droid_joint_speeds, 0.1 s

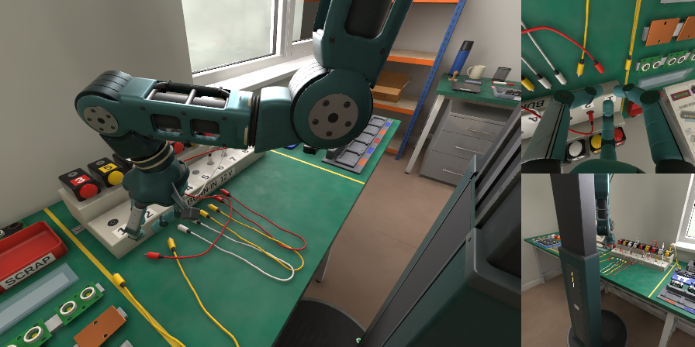R joints -35 1 94 -12 -110 -23, 365 180 97, 29 26 -92, 49 78 38, 19, tips 0 -18 153, 15 9 152, -15 9 153. Torso joints 830. Base. Camera 7 304 442, 48 -66 -58, -80 -60 2

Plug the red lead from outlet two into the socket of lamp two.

[0.00, 0.38, -0.78, -0.10, 0.02, 0.08, 0.87, 0.000, 0.000, 0.000, 0.000, 0.000, 0.000, 0.000, 0.000, 0.000, 0.000, 0.000, 0.000, 0.00]
